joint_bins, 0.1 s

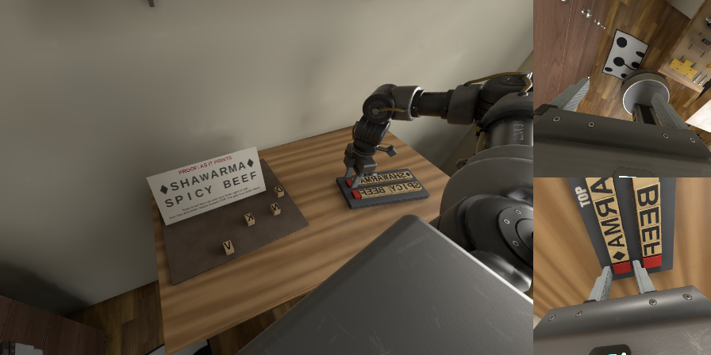R joints 97 80 -117 98 -69 -1 42, 382 -589 48, 0 0 -100, -91 42 0, 38. L joints -59 140 26 128 -42 -4 163, 399 345 89, 0 0 -100, 0 -100 0, 110. Torso joints 733. Base. Head -35 47. Camera 116 -46 628, 56 -39 -73, -57 -82 0

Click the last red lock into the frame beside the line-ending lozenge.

135 130 133 131 116 130 129 180 128 128 128 128 128 128 128 255 128 128 128 128 128 128
